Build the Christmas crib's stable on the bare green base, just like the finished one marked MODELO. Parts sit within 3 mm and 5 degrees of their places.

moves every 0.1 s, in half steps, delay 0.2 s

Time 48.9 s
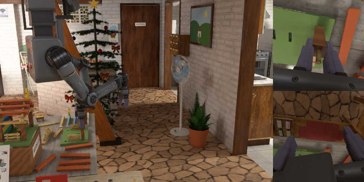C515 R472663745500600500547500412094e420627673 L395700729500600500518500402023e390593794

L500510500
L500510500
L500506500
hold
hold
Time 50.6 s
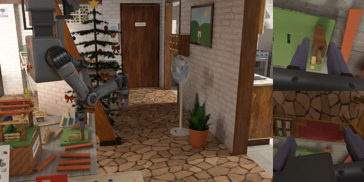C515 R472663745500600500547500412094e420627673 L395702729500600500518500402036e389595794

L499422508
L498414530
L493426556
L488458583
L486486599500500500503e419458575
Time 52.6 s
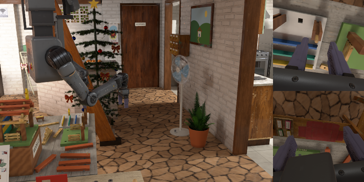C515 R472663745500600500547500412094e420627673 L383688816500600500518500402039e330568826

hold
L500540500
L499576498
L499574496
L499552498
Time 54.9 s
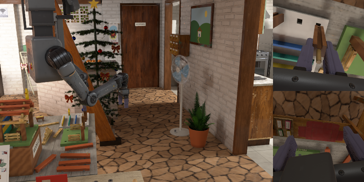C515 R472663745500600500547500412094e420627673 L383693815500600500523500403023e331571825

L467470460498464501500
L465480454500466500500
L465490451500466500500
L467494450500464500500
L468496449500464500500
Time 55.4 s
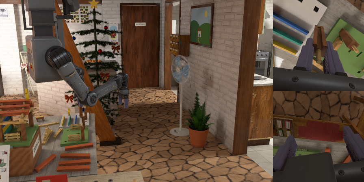C515 R472663745500600500547500412094e420627673 L375682805500600500554500416023e320567825

L473496445498466501500
L479496443498466501500
L489496440500466500500
L495496438500464500500
L504496439498464501500
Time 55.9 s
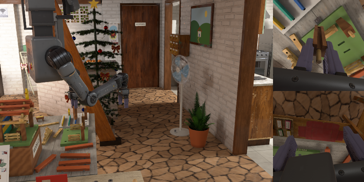C515 R472663745500600500547500412094e420627673 L367681790500600500579500439023e316568824

L512496440498466501500
L520496441500466500500e570520502
L520496441500464500500e576522497
L523500445500464500500e576524494
L524508446500464500500
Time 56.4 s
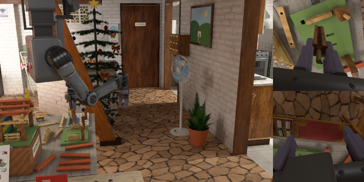C515 R472663745500600500547500412094e420627673 L369680773500600500595500469023e328573825

L522522450500464500500
L518536458500466500500
L511546471498466501500
L505548486500468500500
L502532496500480500500
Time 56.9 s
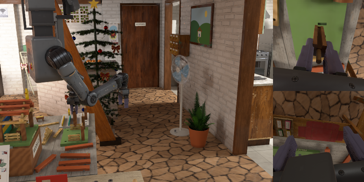C515 R472663745500600500547500412094e420627673 L375685759500600500600500502023e348583821

hold
hold
hold
B499499500
B491496500
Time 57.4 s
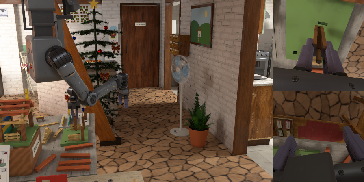C515 R472663745500600500547500412094e420627673 L376691757500600499598500518023e349588819

L499500498 B478490500
L494502495500500500500 B467484499
B465482499
B472486499
B486493500
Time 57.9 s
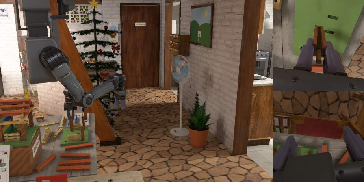C515 R465663735500600500547500412094e415627665 L368692747500600499598500518023e343588812

hold
hold
hold
hold
hold
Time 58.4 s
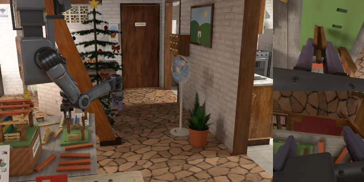C515 R462663730500600500547500412094e410627658 L366691743500600500598500518023e339588805

hold
L497480477
L494462449
L493478425
L491506413
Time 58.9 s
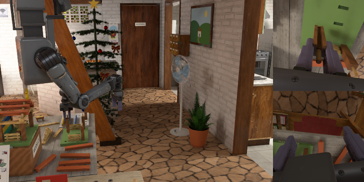C515 R461663730500600500547500412094e410627658 L365688739500600500598500518023e340588805

L491538433
L495558464e517542469
L496544488
L500518497
L501506502
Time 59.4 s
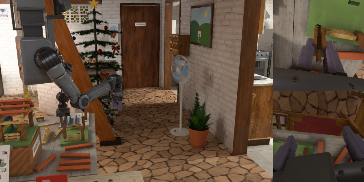C515 R461663730500600500547500412094e410627658 L363696723500600500598500518023e354600794

hold
hold
hold
L500502500
L500506500
L500508500
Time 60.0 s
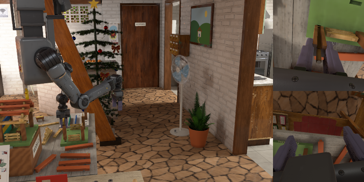C515 R461663730500600500547500412094e410627658 L363697723500600500598500518023e353601794

L502510499
L502510499
L500508500
L501508502
L501510502
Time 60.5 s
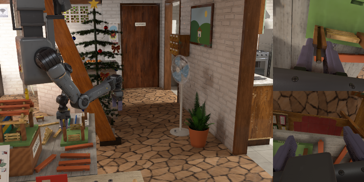C515 R461663730500600500547500412094e410627658 L363700723500600500598500518023e353602793

L500510500
L500510500
L500508500
hold
hold
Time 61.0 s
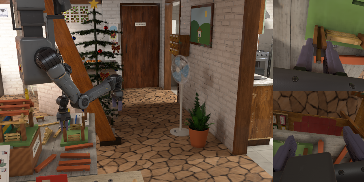C515 R461663730500600500547500412094e410627658 L363702723500600500598500518023e352603793

L500500500
hold
hold
hold
L500500500500500500513
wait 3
L500498500
L500472500
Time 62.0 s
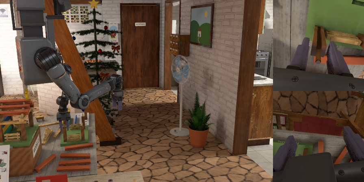C515 R461663730500600500547500412094e410627658 L363702723500600500598500518036e352603793

L500440503
L503430523500490500500
L507438548500476500503
L508462572501468502500
L510486588501466502500
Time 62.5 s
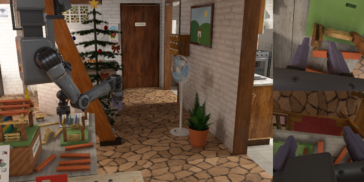C515 R462663730500600500547500412094e410627658 L364690726500600499597500523036e352598796

L511500595500466500500e418448541
L512502597500466500500
L512502597500466500500
L512502594500466500500
L511502595500466500500
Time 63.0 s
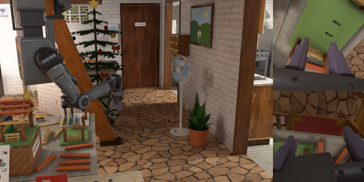C515 R461663730500600500547500412094e410627658 L367687751500600500584500554039e333584807

L513500596500464500500
L512500594500466500500
L512502594502466499500
L511502595502466499500
L511502595500466500500e487482503
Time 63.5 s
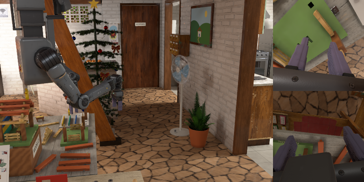C515 R461663730500600500547500412094e410627658 L370687778500600499562501578039e318576810

L512500597500466500500
L513500596500466500500
L512502594500464500500
L512502594502466499500
L512502594502466499500
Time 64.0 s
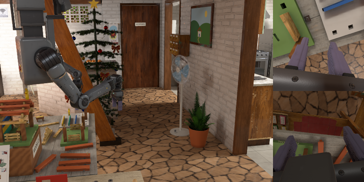C515 R461663730500600500547500412094e410627658 L373687805500600499533501595039e315573810

L512500594500466500500
L511500595500466500500
L512502594500466500500
L510502588501468502500e547508499
L509500577503472500500
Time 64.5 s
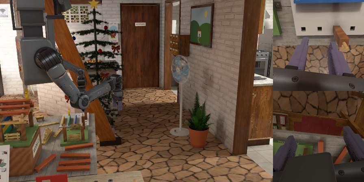C515 R461663730500600500547500412094e410627658 L377688832501600499499501600039e319574810

L508498549502482499500
hold
L500502500
hold
L498502501
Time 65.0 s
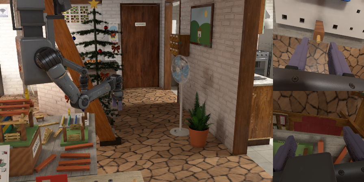C515 R461663730500600500547500412094e410627658 L378688845501600499482501598039e328576810

L501532502
L501570502
L500574497
L499556498
L500530503503498500500
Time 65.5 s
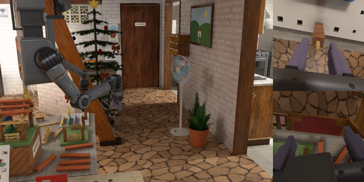C515 R462663730500600500547500412094e410627658 L378698845500600499482501598039e332581808

L501510502
L500502500500500500500
L500500500500500500461
hold
hold
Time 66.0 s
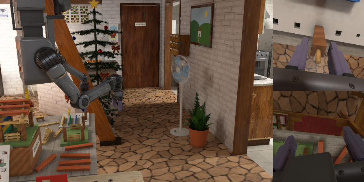C515 R461663730500600500547500412094e410627658 L378704845500600500482500598039e336586806

hold
hold
hold
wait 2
L498484501
L499468498500502500500
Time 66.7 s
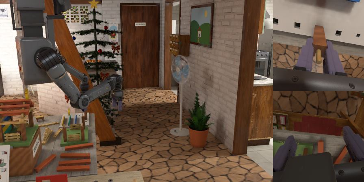C515 R461663730500600500547500412094e410627658 L379704845500600500481500598023e336586806

L496456488500512500500
L490450475500524500500
L484458457498530501500
L480472445497534500500
L478480439499534498500e452468507
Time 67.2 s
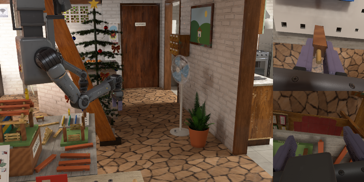C515 R461663730500600500547500412094e410627658 L377693841500600501494499600023e328579809

L477480437500534500500
L477480437500536500500
L477482437498536501500
L478480439498534501500
L478480439500534500500
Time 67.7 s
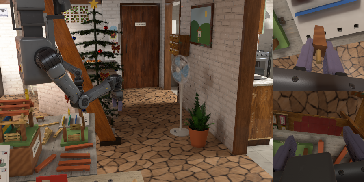C515 R461663730500600500547500412094e410627658 L370687824501600500528499596023e315572811

L477480437500536500500
L477480437498536501500
L478480439498534501500
L478480439500534500500
L477482437500534500500
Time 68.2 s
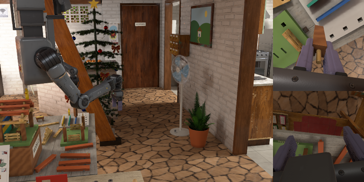C515 R461663730500600500547500412094e410627658 L364682807500600500559500581023e305568810

L477484437500534500500
L477490437500536500500
L478500436498536501500
L479516440498534501500
L481532446500534500500
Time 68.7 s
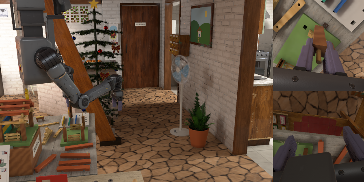C515 R461663730500600500547500412094e410627658 L358678789500600500582500557023e299566808

L485548458499536498500
L490558475499534498500
L495562486500530500500e534524504
L498558494500524500500
L500538500500514500500
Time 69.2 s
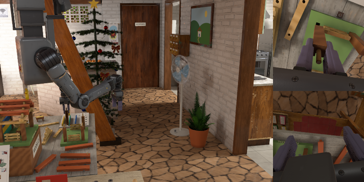C515 R461663730500600500547500412094e410627658 L354690778500600499596500527023e303571809

L497518500
hold
hold
hold
L500502500
L503506500
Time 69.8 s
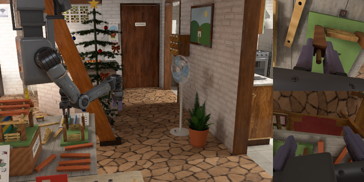C515 R461663730500600500547500412094e410627658 L353697777500600500598500518023e308575809

L503510500
L500510500
L499510498
L500510500
L501510502
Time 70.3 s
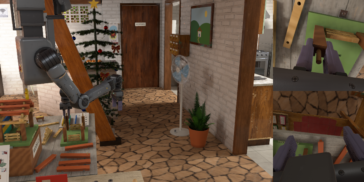C515 R461663730500600500547500412094e410627658 L354699777500600500598500518023e309576809

L500508500
L500508500
L500510500
L500508500
hold
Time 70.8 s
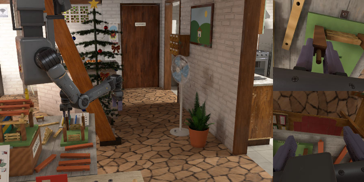C515 R461663730500600500547500412094e410627658 L354702777500600500598500518023e311578809

hold
L500500500
hold
hold
hold
L500500500500500500513
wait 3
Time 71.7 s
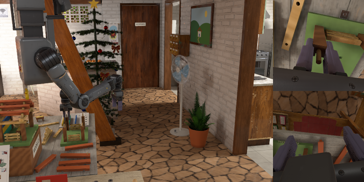C515 R461663730500600500547500412094e410627658 L354702777500600499598500518023e311578809

hold
hold
L500498500
L499478508
L496452524
L489456551
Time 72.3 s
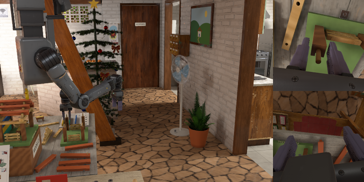C515 R462663730500600500547500412094e410627658 L354701777500600499598500518036e311578809

L486478577500500500487
L486496589
L484506591
L482508592
L482508592
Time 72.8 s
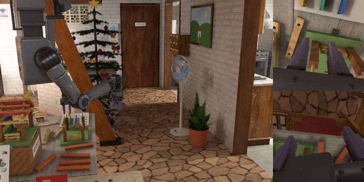C515 R461663730500600500547500412094e410627658 L351694796500600499598500518032e301570808

L484508593
L482512592
L485524585
L489540577e538518506
L492554555
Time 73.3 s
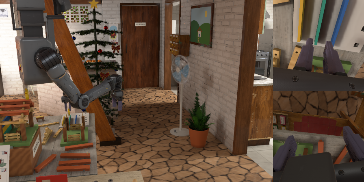C515 R461663730500600500547500412094e410627658 L346698821500600499598500518023e299570808

L496560531
L495546509
hold
hold
hold
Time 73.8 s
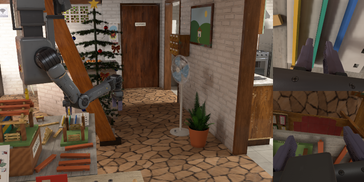C515 R462663730500600500547500412094e410627658 L344710831500600499598500518023e310577809

L502538499
L503574500
L502572496
L499550498
L497524502
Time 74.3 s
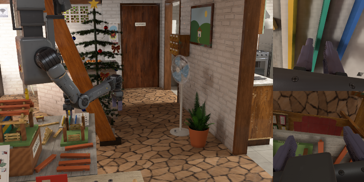C515 R462663730500600500547500412094e410627658 L344720831500600499598500518023e315584808

hold
L500500500
L500500500502500499477
hold
hold
hold
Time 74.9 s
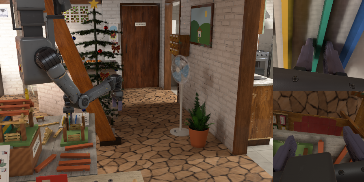C515 R461663730500600500547500412094e410627658 L344725831500600500598500518023e318589806

hold
hold
hold
hold
hold
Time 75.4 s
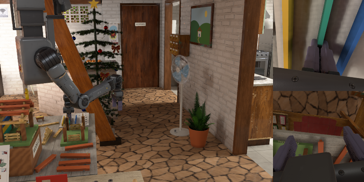C515 R461663730500600500547500412094e410627658 L344725832501600500598499518007e318589806

hold
L500484500
L502464499
L507440489
L517424477
L533432452e472452509
L546448429e493468508
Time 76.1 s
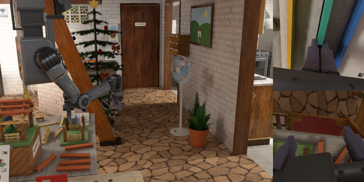C515 R461663730500600500547500412094e410627658 L345717830501600500598499518007e313583808

L552460417e501484504
L551464415
L547464413498500501500
L543464411
L535464408
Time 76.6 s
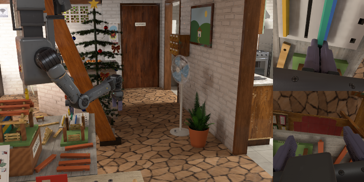C515 R461663730500600500547500412094e410627658 L357702812501600500598499518007e309574809

L522464404
L511462400
L501464400
L490466402e518502501
L483466402
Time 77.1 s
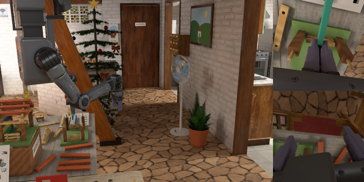C515 R461663730500600500547500412094e410627658 L365692785500600500598500518007e312574810

L481464403
L479468405
L482488421
L486508443
L494512469
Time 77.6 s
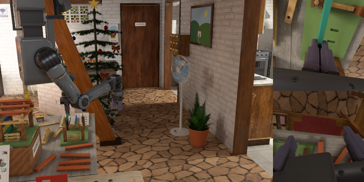C515 R461663730500600500547500412094e410627658 L360682758501600500598499518007e318577810

L498510491
hold
hold
hold
L501502502
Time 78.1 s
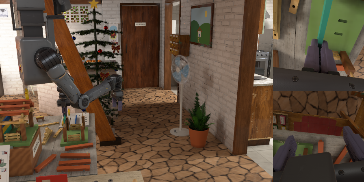C515 R461663730500600500547500412094e410627658 L358684750500600500598500518007e324581809

L500504503
L498516501
L500528500
L500530500
L500526500
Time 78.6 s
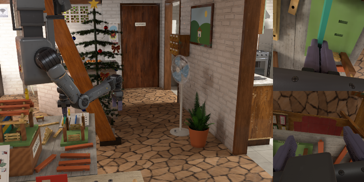C515 R461663730500600500547500412094e410627658 L358687751500600500598500518007e323582809

L500522500e510506497
L499520498
hold
L500502500
hold
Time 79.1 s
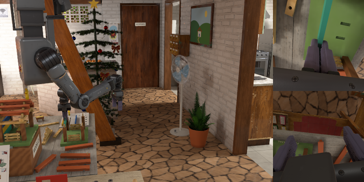C515 R462663730500600500547500412094e410627658 L358693751500600500598500518007e325585808

L500500500
L500506500
L500538500
L500574500
L500594497
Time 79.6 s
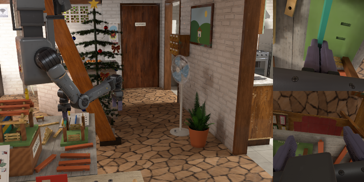C515 R461663730500600500547500412094e410627658 L358695751500600500598500518007e325585808

L500594500
L498574501e520536480
L498550501
L501524502
L500506500
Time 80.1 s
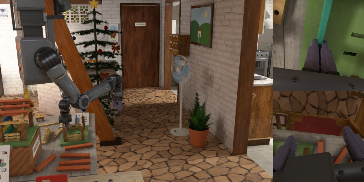C515 R461663730500600500547500412094e410627658 L358718750500600500598500518007e330597802

hold
hold
L500500500
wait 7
L500500500500500500513
hold
hold
hold
